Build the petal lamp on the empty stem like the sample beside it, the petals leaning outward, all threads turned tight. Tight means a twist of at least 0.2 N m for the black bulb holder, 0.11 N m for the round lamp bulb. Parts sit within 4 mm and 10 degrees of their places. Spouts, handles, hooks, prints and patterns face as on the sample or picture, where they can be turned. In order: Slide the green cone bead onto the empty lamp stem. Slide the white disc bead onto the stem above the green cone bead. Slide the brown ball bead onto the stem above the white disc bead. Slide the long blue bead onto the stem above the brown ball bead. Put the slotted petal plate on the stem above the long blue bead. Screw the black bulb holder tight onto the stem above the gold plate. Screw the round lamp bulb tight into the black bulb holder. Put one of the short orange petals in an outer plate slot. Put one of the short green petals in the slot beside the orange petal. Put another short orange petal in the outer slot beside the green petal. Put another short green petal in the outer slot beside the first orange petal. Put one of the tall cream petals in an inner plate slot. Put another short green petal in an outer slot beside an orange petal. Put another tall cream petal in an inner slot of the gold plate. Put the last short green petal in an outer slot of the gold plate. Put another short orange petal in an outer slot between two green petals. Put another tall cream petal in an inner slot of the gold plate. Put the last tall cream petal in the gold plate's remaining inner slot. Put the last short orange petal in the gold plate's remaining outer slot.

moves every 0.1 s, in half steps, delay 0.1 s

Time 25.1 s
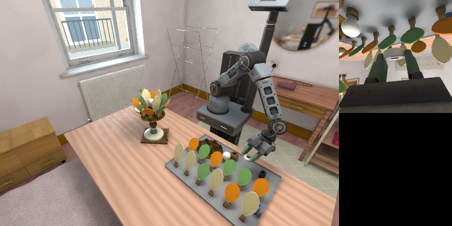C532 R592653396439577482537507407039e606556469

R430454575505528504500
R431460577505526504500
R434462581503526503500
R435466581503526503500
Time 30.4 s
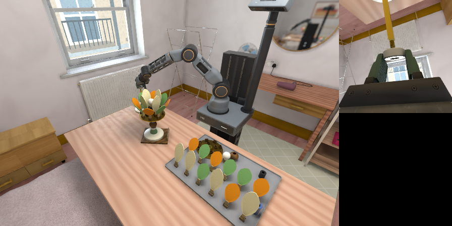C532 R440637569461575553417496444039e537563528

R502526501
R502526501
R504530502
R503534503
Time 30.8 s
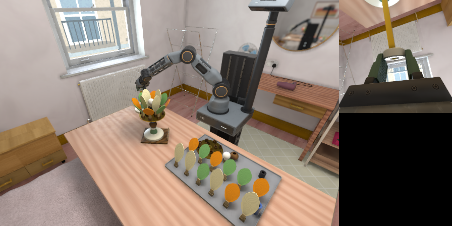C532 R440643569461575553417496445039e535565529

R501544503
R501554503
R502562501
R502564501
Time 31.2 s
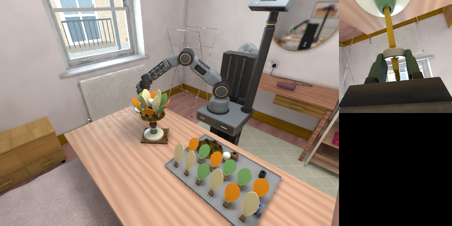C532 R440654569461575553417496445039e532570530

R502564501
R501564503
R502558501
R502548501
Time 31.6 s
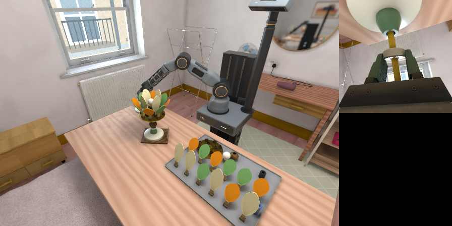C532 R440667569461575553417496445039e527577531

R502538501
R501528503
R501518503
hold
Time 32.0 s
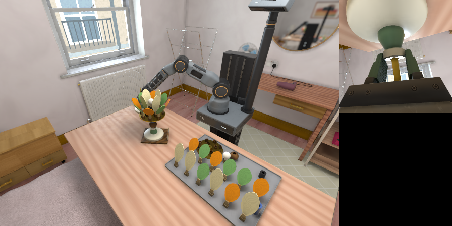C532 R440673569461575553417496445039e525580531

hold
R504502502
hold
hold
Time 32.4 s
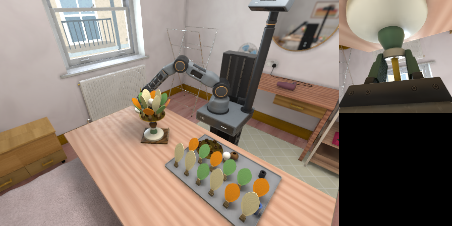C532 R440673569461575553417496444039e525580531

hold
R504502502500500500518
hold
hold
R502502501
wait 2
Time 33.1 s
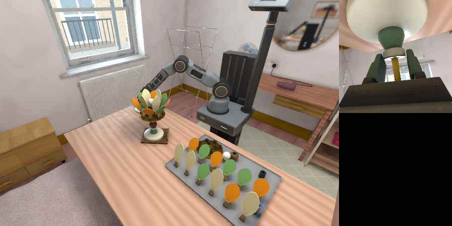C532 R440673569461575553417496444054e525580531

hold
hold
R504496502
R505482504
R507468503
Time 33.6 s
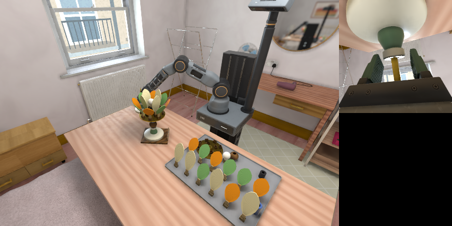C532 R440672569461575553417496444057e526579531

R510458498
R517452485
R527442466
R540436452500498500500
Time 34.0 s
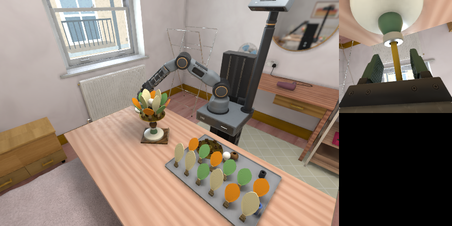C532 R442662567461575553417496444057e531570528

R553436446
R563440444501496498500
R571446445502494496500
R573452444502494494500
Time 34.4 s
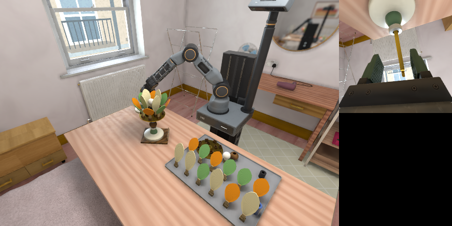C532 R454648554460575552419496442057e544556522

R575454445502494494500
R575454445502494496500
R575454445502494496500
R575454445502494496500
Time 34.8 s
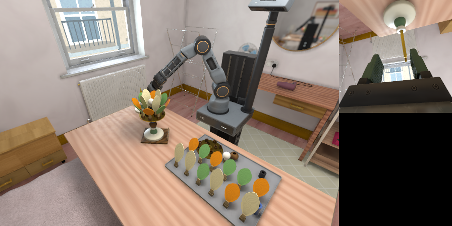C532 R469638542459576551421499438057e561545516

R574456442502492496500
R576458443500492494500
R577460441500492494500
R577464441500492494500
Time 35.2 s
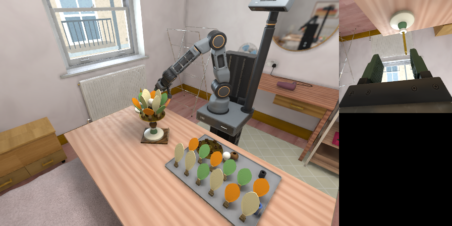C532 R486628529459576550425503434057e581540514

R578470439500492496500
R579476436500492496513
R580482434500490494500
R578486433499488493500
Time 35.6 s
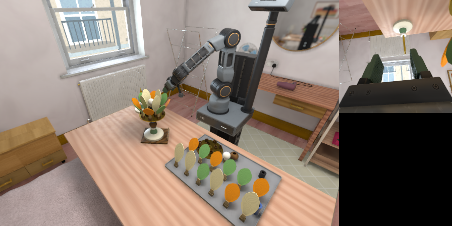C532 R502621514458577548430505429058e598539517

R578492433499488493500
R579500431498488495500
R577506430496488494500
R578512429497488492500
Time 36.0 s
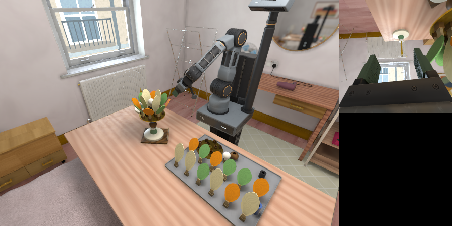C532 R519620499457579543437507423070e605541525

R578518429497488492500
R576522428496486494500
R575528430494486493500
R573534429495486491500
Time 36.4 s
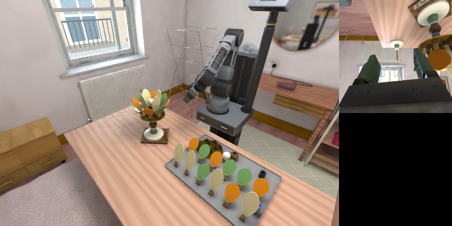C532 R535624483457582537445508417070e601541529

R572536428495486491500
R574538427494484493500
R573540429493484495500
R573542429495484496500
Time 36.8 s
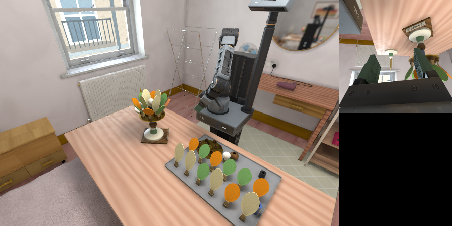C532 R550632467457585529456508411070e594539521

R573544429496482494500
R573546431493480495500
R572548433493480497500
R572550433494480498500
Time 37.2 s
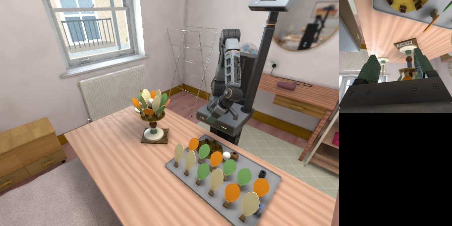C532 R565641452456587520468506405070e592540506

R572552433494478500500
R570556436493476501500
R567560439494472504500
R566562441493470506500
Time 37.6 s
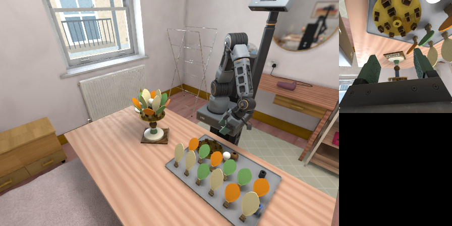C532 R580652438453588509485502401070e598544488

R566564441492470508500
R561562448492472508500
R549558460493476506500
R533550473496484505500
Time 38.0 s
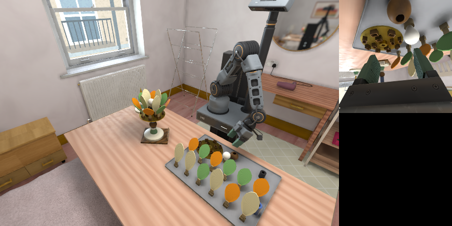C532 R593665426447585494506497400070e607552474

R516542487
R508532497498498499500
R504516502
hold
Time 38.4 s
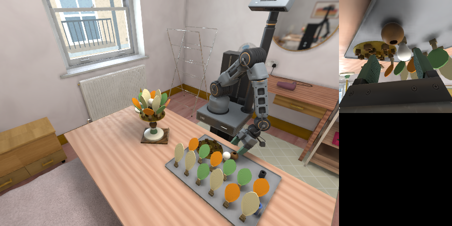C532 R596672423446584491511496401070e610557469

hold
R502514501
R502528501
R500540500
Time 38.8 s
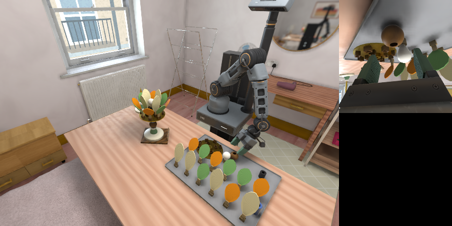C532 R596674423446584490511496401070e611558468

R502546501498500499500
R502546501
R501542503500500500494
R501534503
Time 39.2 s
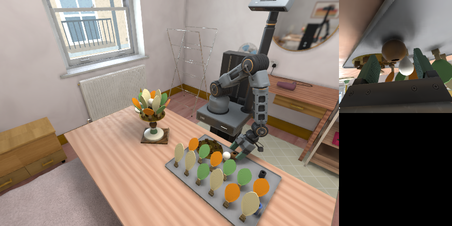C532 R596684423447584490511495401070e613565461

R503524503500500500494
R503512503
R501504503500500500494
hold
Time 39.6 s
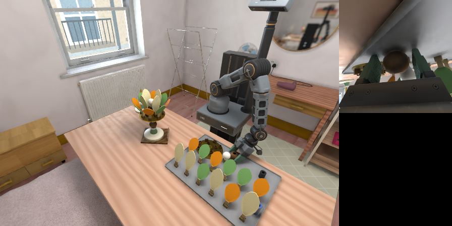C532 R596688423447584490511495401060e614567460

R502502501499500502494
hold
R501502503500500500494
R501500503
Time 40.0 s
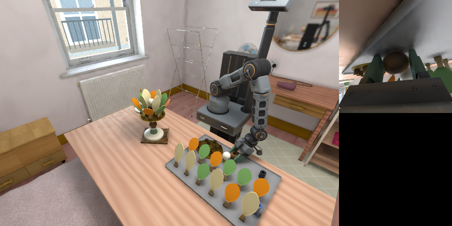C532 R596688423446584490511495401051e614567459

R501500503500500500494
hold
R501500503500500500494
R501484503
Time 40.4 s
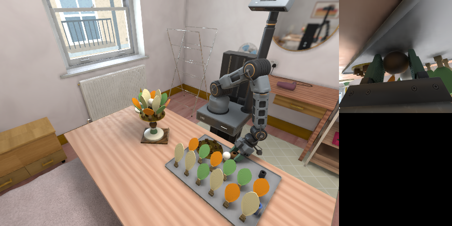C532 R596688423446584490511495401050e614567460

R503466503
R504446506
R507436509502502496500
R516438524508508492500
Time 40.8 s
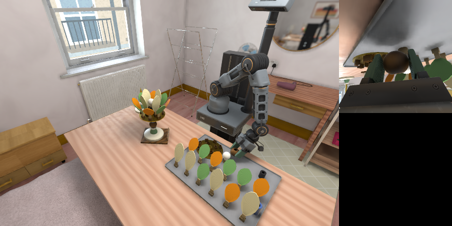C532 R597677424447585491510495401050e611559467

R524446541514514488500
R529462545517516485500
R526474548517516485500
R508474553516516487500
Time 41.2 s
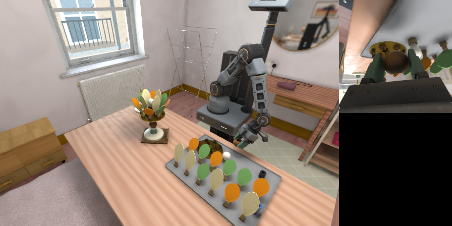C532 R601667433456590505500506400050e608551476

R489466558516516487500
R464458565515516489500
R445454568515516491500
R436452569514514493500
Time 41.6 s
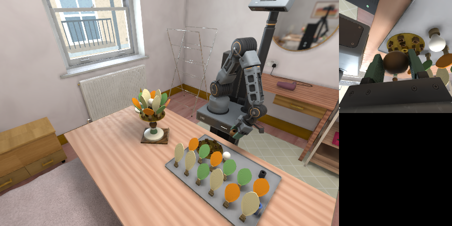C532 R594658446465592520489517402050e600544488

R431452566512512497500
R428452563512512498500
R427452560512512498500
R425452560510510498500
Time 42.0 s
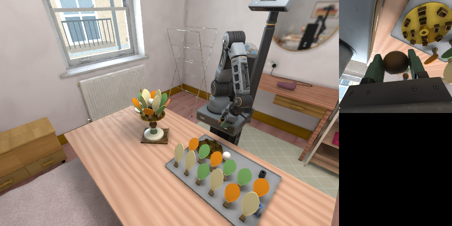C532 R578647459471591531481526405050e593540505

R423454559510510498500
R421454558509510499500
R420454555509508499500
R420454555508508501500
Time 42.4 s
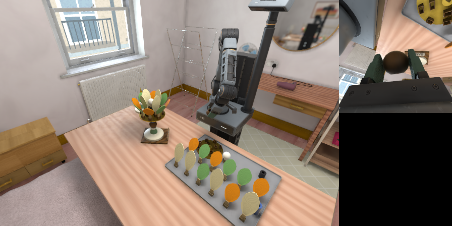C532 R561637471476589538476532409050e593539520

R420454555508508501500
R418456556508508501500
R417458558508510501500
R417460558507510503500
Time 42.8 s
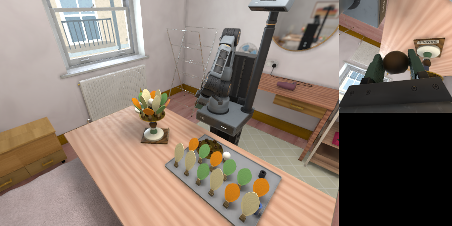C532 R543628483480588544470537412050e598540524

R416462560507510505500
R413466561507510505500
R413470561505510504500
R413474563504510506500
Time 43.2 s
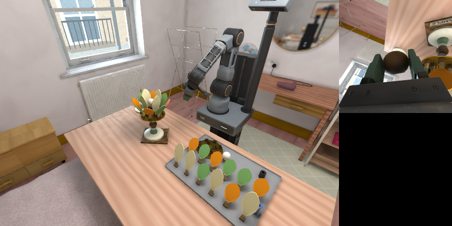C532 R525620496482586548462539416050e599540520

R414478566503512508500
R414484566501512507500
R411488567501512509500
R412492569500514511500
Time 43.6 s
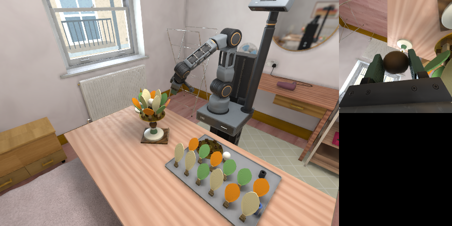C532 R506616509483585551453538420050e591539515

R414498570497514512500
R415506568496514514500
R414512570496516516500
R416518571493516517500
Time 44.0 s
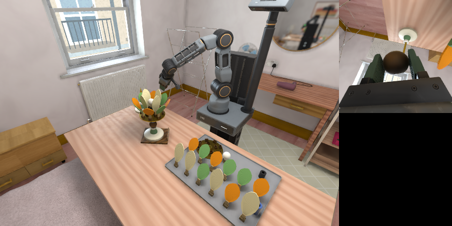C532 R488617524481585550441531425050e578540513

R418524572492516518500
R418528572492516518500
R419532570491516520500
R420534571491516520500
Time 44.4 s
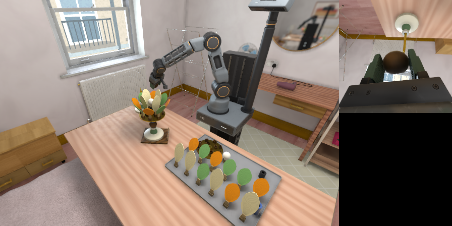C532 R470622538476585547429518432050e563545516

R422534571491516520500
R420532571490516519500
R424532568490516519500
R437530556493514517500
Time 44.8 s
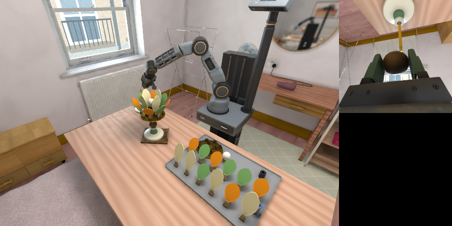C532 R453628553470585544420502440050e549553522

R454526543495510513500
R474524526
R491524511500502504500
R498516504
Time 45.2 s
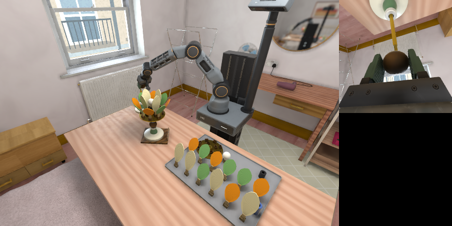C532 R447633559467584543417496444050e543557525

hold
hold
hold
R494502515499500502500
R484504528500500504500
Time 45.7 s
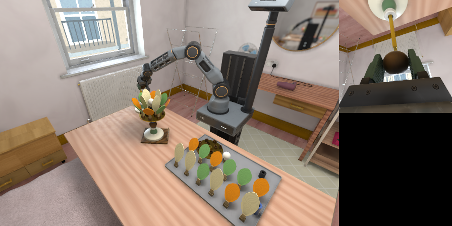C532 R446634559467583544417496444050e542558526

R478504536502500505500
R480504537502500505500
R487512527
R494522515501498503500
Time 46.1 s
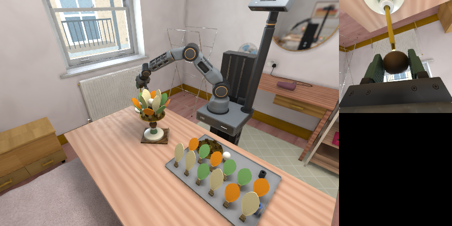C532 R442635566464582544417493445050e539562529

R500526506
R503526503
R503528503
R501530503
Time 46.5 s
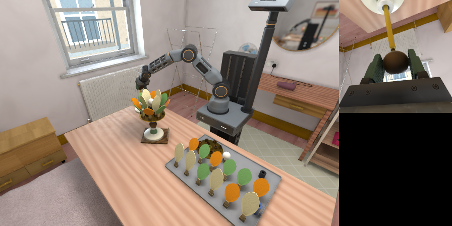C532 R441640567463581545418493444050e537564529

R502536501
R502546501
R502554501
R501562503
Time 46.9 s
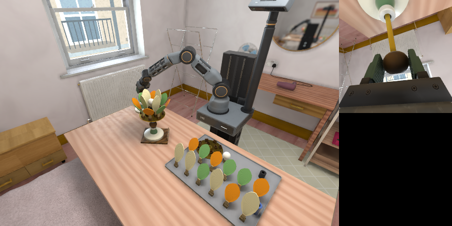C532 R441649567463581545418493444050e534567530

R502568501
R502568501
R502560501
R502550501
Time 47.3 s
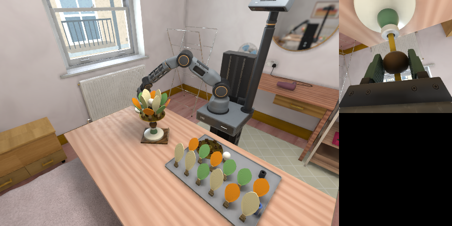C532 R441663567463581545418493444050e529574531

R502536501
R502526501
hold
R501504503
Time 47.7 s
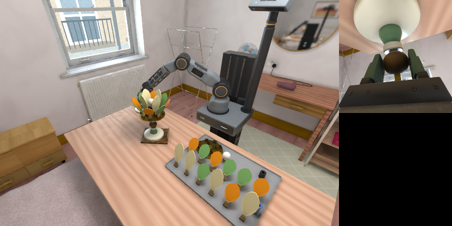C532 R441670567463581545418493444050e527577531

hold
hold
R501504503499500502518
hold
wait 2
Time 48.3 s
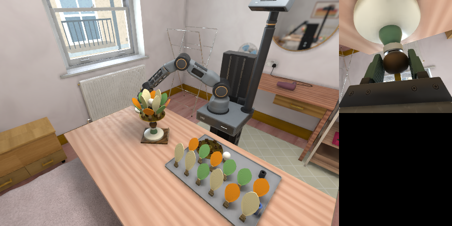C532 R441670567463581545418493444051e527577531

hold
hold
R504490502
R507474505
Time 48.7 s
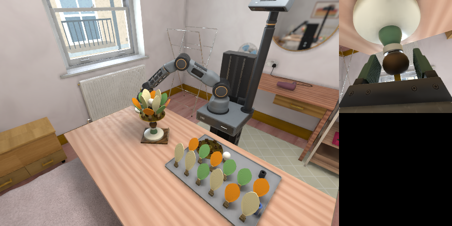C532 R441670567462581544418493444068e527576531

R508458501
R510448498
R515440485
R524438469
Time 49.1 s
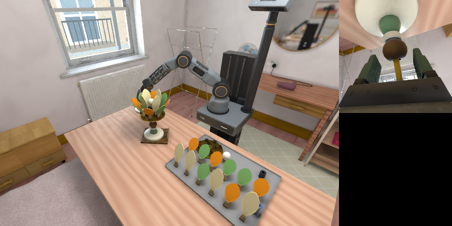C532 R442660566462581545418493444068e532569530

R536436455500498500500
R547432444500494500500
R557432442500488500500
R562438439500484500500
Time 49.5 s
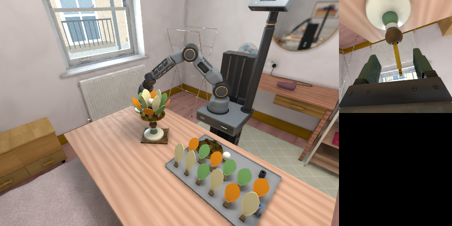C532 R450645556461581543420492441068e545556523

R564442440498480499500
R565442438498480499500
R565442438500480500500
R565442438500478500500
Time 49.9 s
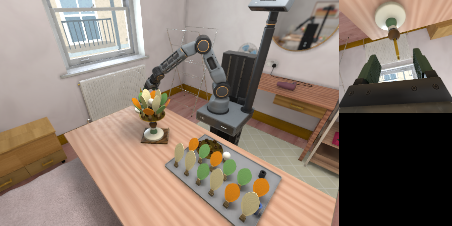C532 R464632542455581537429492430068e564545518

R565444438498478499500
R568444437498478499500
R567448435500478500500
R568454431500476500500
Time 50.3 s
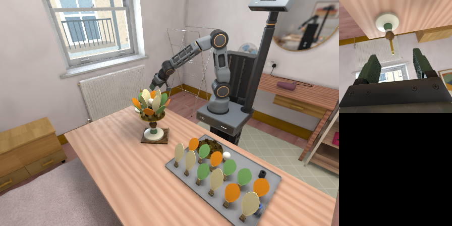C532 R478619527449581529441492419068e585539515

R570462427501476498500
R569468425501474498500
R569476423501472498494
R570482421499472497500
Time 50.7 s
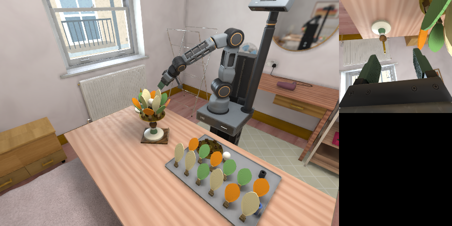C532 R493611510444580520457493410068e604540518

R569488418502470496494
R568494416502470496500
R568500416502470496494
R569504414502470496500
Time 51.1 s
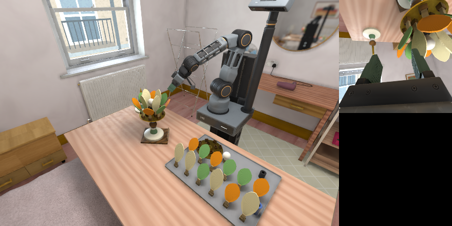C532 R508609492443581509477495403062e614543526

R567508413502470496494
R567512413502468496500
R567516413502468496495
R567520413502468496500
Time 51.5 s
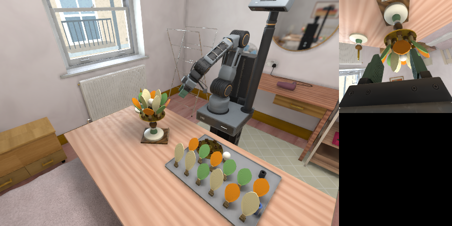C532 R522611473443582498500498400052e610544535

R566524411503470497500
R564526410503470497500
R564528410502468494500
R565532412502468494500
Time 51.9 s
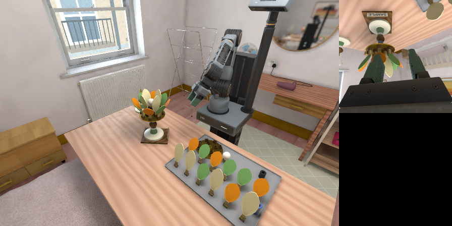C532 R535616454447584488522500402052e600541532

R566532411503468497500
R566534411503468497500
R566534411503468497500
R563534412502470494500
